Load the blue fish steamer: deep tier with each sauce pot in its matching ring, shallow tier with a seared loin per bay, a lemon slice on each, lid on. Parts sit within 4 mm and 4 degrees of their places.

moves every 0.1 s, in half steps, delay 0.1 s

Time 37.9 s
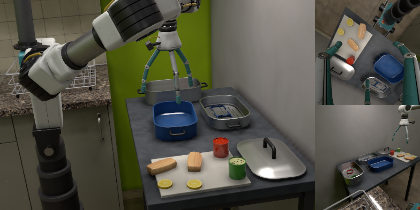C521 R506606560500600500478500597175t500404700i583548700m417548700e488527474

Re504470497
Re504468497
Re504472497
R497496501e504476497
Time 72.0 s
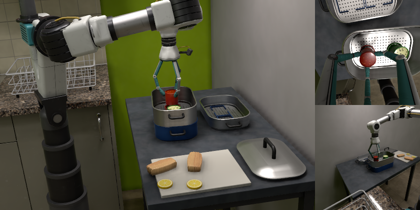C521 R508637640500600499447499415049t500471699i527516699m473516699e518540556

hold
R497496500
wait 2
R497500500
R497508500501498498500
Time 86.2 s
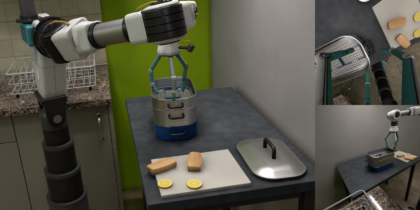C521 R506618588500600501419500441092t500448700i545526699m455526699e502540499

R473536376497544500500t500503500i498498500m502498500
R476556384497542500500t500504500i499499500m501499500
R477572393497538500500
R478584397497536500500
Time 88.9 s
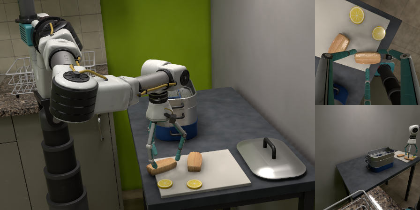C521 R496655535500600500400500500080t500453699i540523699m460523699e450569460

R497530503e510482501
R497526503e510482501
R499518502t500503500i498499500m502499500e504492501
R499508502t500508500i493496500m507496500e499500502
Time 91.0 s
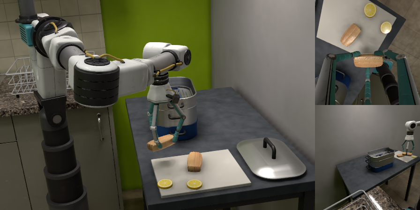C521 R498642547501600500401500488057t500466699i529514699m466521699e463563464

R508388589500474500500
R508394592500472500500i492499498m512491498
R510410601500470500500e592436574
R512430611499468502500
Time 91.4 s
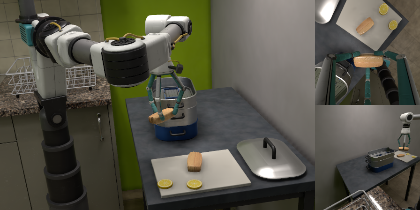C521 R500624561501600500404501473057t500467699i528514699m466520699e480555474

R515454624500464500500
R515474632500462500500i493498499m512493498
R514488639502460501500e584452620
R513494641502458501500e574456625
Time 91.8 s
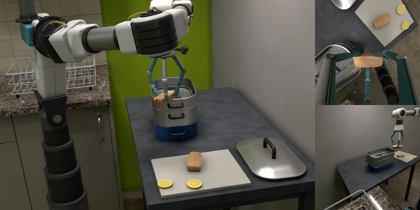C521 R503616581500600499411500454057t500467699i528515699m466520699e497543492

R515500642503458500500
R516504641501458498500
R514510639501458498500
R514520639501460498500
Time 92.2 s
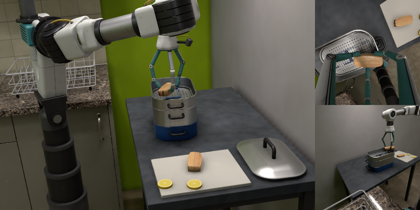C521 R507617608500600499427499432057t500467699i528515699m466520699e512536521

R514526637503460500500
R516530635503460500500e526512623
R513530622503464500500e517512615
R511532607501468498500
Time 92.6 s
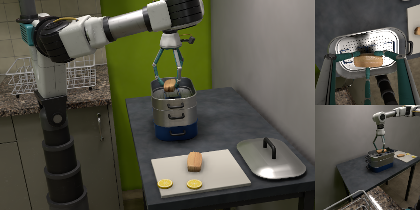C521 R509621628500600499442499418057t500467699i528515699m466520699e516537538

R506530579501476498500
R503528548
R502520523
R499512507501498498500
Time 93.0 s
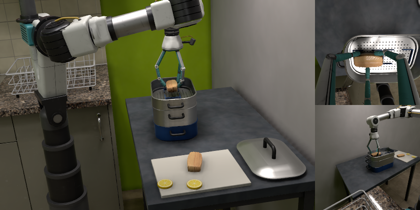C521 R511627640500600499453499412057t500467699i528515699m466520699e518539553

hold
hold
Rm511491498
hold
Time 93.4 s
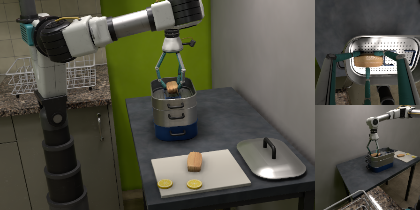C521 R511628641500600500454500411057t500467699i528515699m466520699e518540554

hold
Rm512493498
hold
hold
R496498499
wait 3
R496500502
R494504500
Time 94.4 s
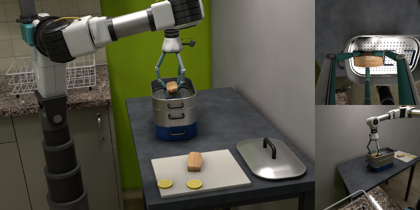C521 R511628641500600500454500411057t500467699i528514699m466520699e518540554

R494512500
R494518500
R494516500500502500500
R497512500t500504499i495498499m509494498
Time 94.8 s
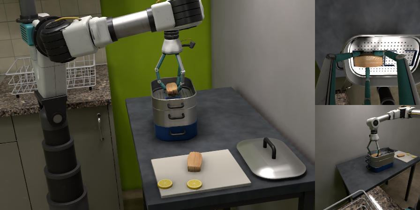C521 R511630641500600500454500411057t500467699i528514699m466520699e518541554

R497506500t500501500i498499500m503498500
Rt500499500i500501500m499500500
R496500502t500499500i501501500m499501500
Rt500498500i502502500m499501500
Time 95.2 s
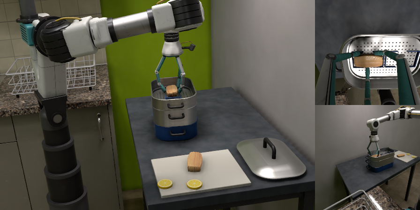C521 R511632640500600500453500412059t500466699i529514699m465521700e518542554

Rt500498500i502502500m499501500
Rt500493500i506505500m496502500
R497498500t500490500i510507500m492504499
Rm494503500
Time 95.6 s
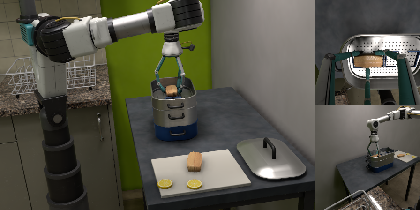C521 R511632641500600500453500412069t500460699i533518699m461523700e518542554

Rm498501500
R497496500m502498500
R497492500i500501501m503498500
R497478500
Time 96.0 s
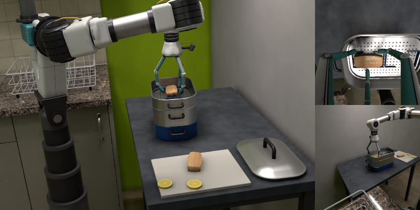C521 R511632641500600500453500412081t500454699i540522699m458525699e518542554

R497460500
R498442490
R501434472
R506440444500502500500
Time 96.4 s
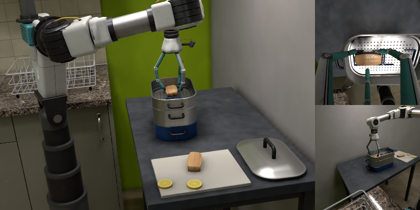C521 R511627640500600500453500412080t500454699i540523700m460523699e518540553

R511452414500504500500
R513466390500506500500e484488383
R516474374500506500500
R516480368500506500500
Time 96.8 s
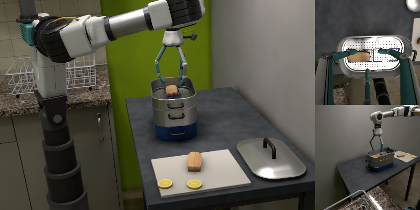C521 R512619628500600500451501413080t500454699i540523700m460523699e516537540

R517486367499508502500
R517492367499508502500
R517498367497508500500
R517502367498506499500e441528372
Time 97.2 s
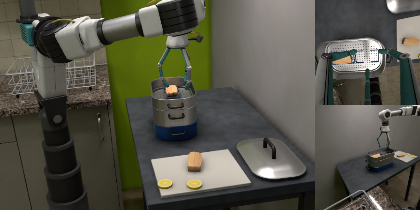C521 R516617606500600501448501415080t500454699i540523700m460523699e511538517

R517506367498506499500e434532377
R516518371499506502500e431538385
R514536377499506502500e430548397
R514556386497506500500e431546409
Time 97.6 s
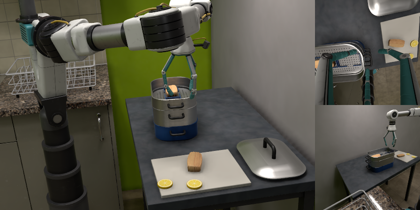C521 R519618584500600501445501417080t500454699i540523700m460523699e501543496

R512572394498506499500
R513582400498506499500
R511588401498506499500
R511590401
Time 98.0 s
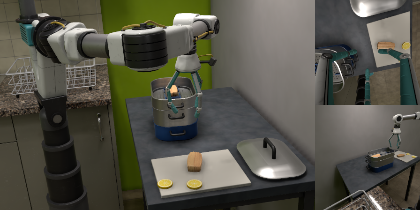C521 R522629565500600501442501419080t500454699i540523700m460523699e490551482

R513590403500506500500
R511586411
R509578423500504500500
R504564443498502499500
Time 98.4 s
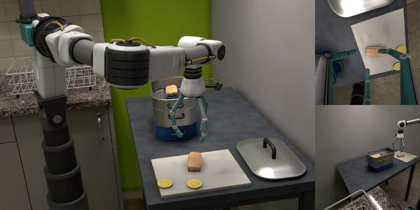C521 R524644549500600501439500421080t500454699i540523700m460523699e479558473

R503546466
R500530484
R498516496
R497508500
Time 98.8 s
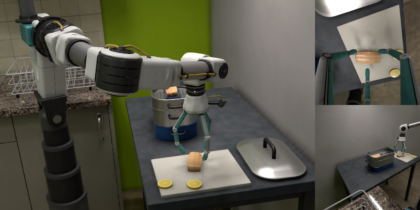C521 R526654541500600500439500421080t500454699i540523700m460523699e475559471

hold
hold
hold
hold
hold
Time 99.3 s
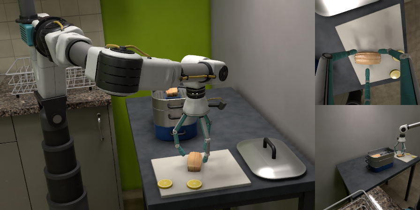C521 R525655541500600500439500421080t500454699i540523700m460523699e475559471

R496502502
R496508502500502500500
R496520502
R499528502
R497526500
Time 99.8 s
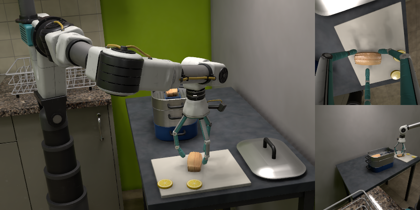C521 R525657541500600500438500422080t500454699i540523700m460523699e476560471

R497518500t500503501i497499500m502499500
R497508500t500508501i493496500m507496500
Rt500512500i489494499m510494500
Rt500512500i489494500m510494500
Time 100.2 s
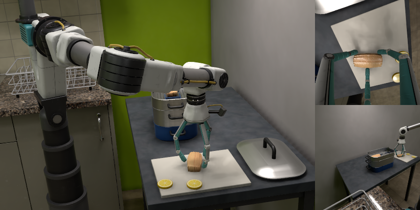C521 R525661541500600500438500422067t500461700i534520700m465521700e477560472

Rt500501499i498499499m502498499
Rt500504498i495497498m507495498
Rt500507498i491495498m511493498
hold
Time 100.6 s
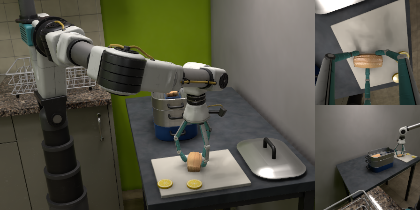C521 R525661541500600500438500422062t500464699i531517699m465520699e477560472

Rt500508499i491497499m513492498
hold
R496494502
R496482505i492499499m511492498
R495464512
R492440525500498500500
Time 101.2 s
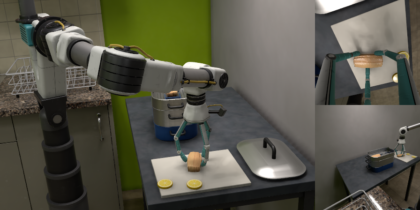C521 R525660541500600500438500422058t500466699i529515699m466520699e477560472

R489418541500496500500i493497498m512493498
R487400555500496500500
R485388566500494500500
R485382572
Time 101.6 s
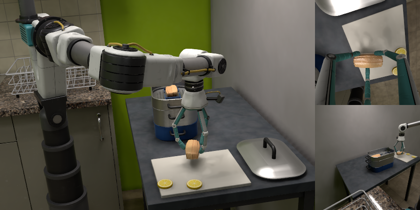C521 R524647548500600500439500420057t500466699i529514699m466520699e479558473

R484380573500494500500
R484384576500494500500
R482390579500494500500i492499499m511492498e546456545
R479406588500492500500e552448553
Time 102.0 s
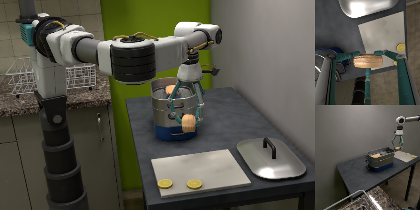C521 R522630558500600500442501419057t500467699i529514699m466520699e485554478

R476426601499492502500
R476450614499490502500
R474470625500490500500
R473484632500490500500
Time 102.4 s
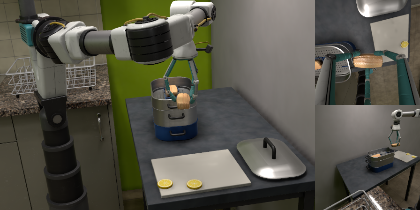C521 R519617574500600500445500416057t500467699i528515699m466520699e496545489

R470492635500490500500
R471502628500490500500e556470609
R473516620503490500500
R477534597503492500500
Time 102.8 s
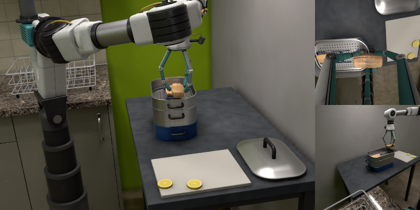C521 R515615596500600499451499413057t500467699i528515699m466520699e507539509

R482552569503494500500
R489558543
R493552520i493500499m512493498
R495536509
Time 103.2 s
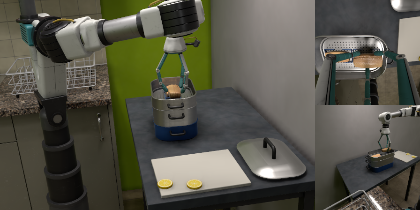C521 R513623609500600500454500411057t500467699i528515699m466520699e513539522

R496522502
hold
hold
hold
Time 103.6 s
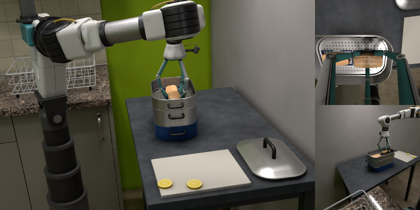C521 R512628611500600500454500411057t500467699i528515699m466520700e514542523

hold
R496502502i493497498
R496506502
R496514502
R496518499
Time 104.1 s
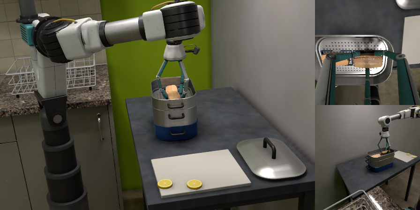C521 R512629611500600500454500411057t500467699i528514699m466520700e514542523

R497516500
R497512500t500504499i495499499m509495498
Rt500501500i498500500m503498500
R496502502t500499500i501500500m499500500
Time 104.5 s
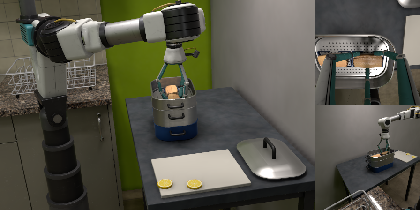C521 R512632610500600500454500411057t500467699i528514698m466520700e514543523

R496500502t500498500i501501500m499500500
Rt500498500i502501500m499501500
Rt500498500i502502500m499501500
R497498500t500494500i506505500m496502500
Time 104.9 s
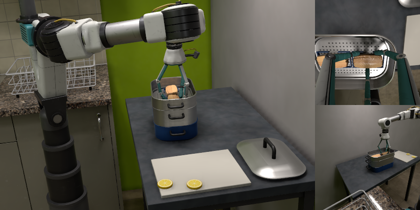C521 R512632610500600500454500411061t500465699i530515699m464521700e514544523

Rt500490501i510507501m493504500
Ri508506501m494503500
Rm498501499
R497496500i501502500m502499500
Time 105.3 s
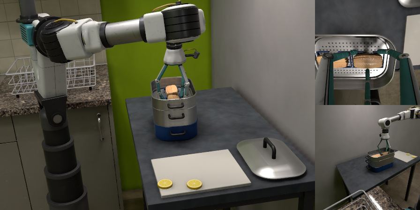C521 R512632610500600500454500411080t500455700i539521700m458525700e514544523

R497490500
R497476500m502499500
R497454500
R495434490e489474480
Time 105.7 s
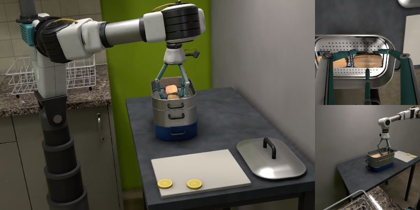C521 R512631610500600500454500411080t500454700i540523700m459524700e514543523

R492420472498504499500t500499500e482470460
R487422444500506500500t500505500i496498500m504497500e470476434
R484442412500510500500e458494405
R480466385499510502500t500505500i496498500m504497500e444510381
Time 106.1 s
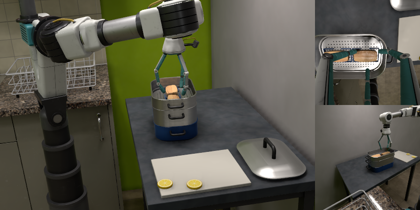C521 R511619605500600501452501412075t500457700i538522700m462522699e510538514

R479486368499512502500t500505500i496497500m504498500
R477500361497514500500t500504499i495497499m504498499
R476508360498514499500t500513497i484491497m516491497
R474520361497514500500t500502500i498499500m502499500
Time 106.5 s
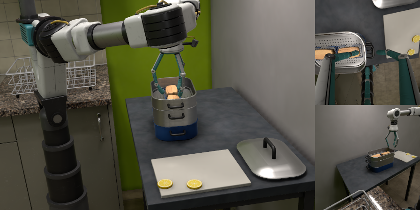C521 R509616586500600501447501415064t500462699i534519699m466519699e501542497

R476536368499514502500t500497501i503502501m497502501
R477552374499514502500
R477566380497512500500
R477574383498512499500
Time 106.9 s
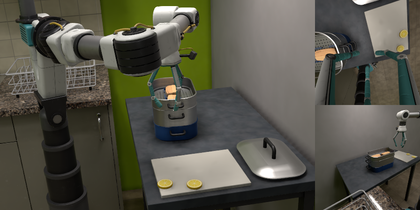C521 R505622563500600501440501420060t500463699i531518699m468518699e484552477

R479578384498512499500
R479580384500512500500e356564434
R480580382498510499500e354560445
R479580384498510499500
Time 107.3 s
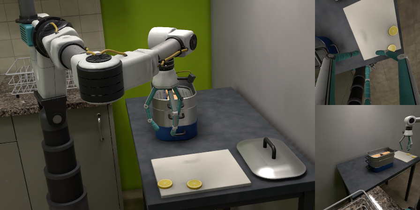C521 R502635543500600501435500424062t500463699i532518699m468519699e463563464

R479580384498512499500
R479578389499512502500
R483574401499510502500e392524484
R486562422498508499500
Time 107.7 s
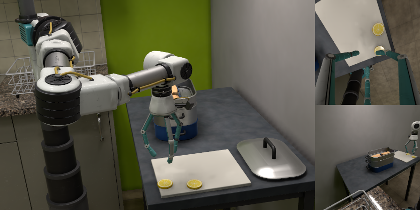C521 R499648524500600501430500429062t500463699i532518699m468519699e440570458

R491550450
R493534475
R497520492
hold
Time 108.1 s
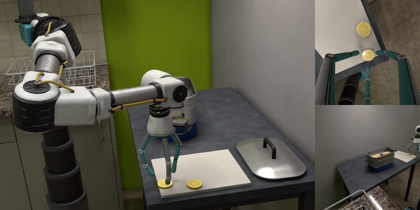C521 R497658513500600500428500431062t500463699i532518699m468519699e430572457

R499502502
hold
hold
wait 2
R500498503
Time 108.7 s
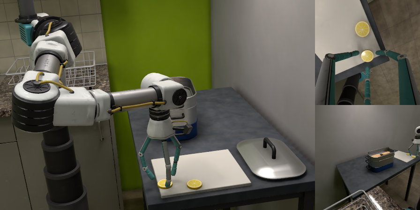C521 R497659513500600500427500431062t500463699i532518699m468519699e430572457

R502498504
hold
hold
hold
R499500502
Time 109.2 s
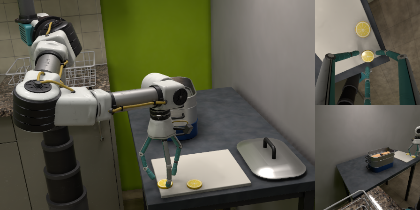C521 R498659513500600500428500431062t500463699i532518699m468519699e430572457

R500506503
R500514503
R500520503
R500520503
Rt500503500i498499500m502499500
